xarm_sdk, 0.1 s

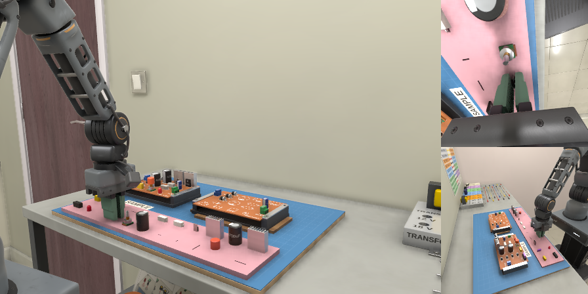R 409 46 37, 0 -1 -100, -98 19 0, 7. Base. Camera -141 -496 306, 88 44 -17, 44 -90 -1
arm.set_servo_cartesian([408.6, 46.1, 36.7, 179.8, -0.4, -100.7])
arm.set_gripper_position(65)
base.move(0.0, 0.0, 0.0)

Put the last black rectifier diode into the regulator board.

arm.set_servo_cartesian([409.0, 45.2, 55.7, 180.2, -0.1, -100.2])
arm.set_gripper_position(1)
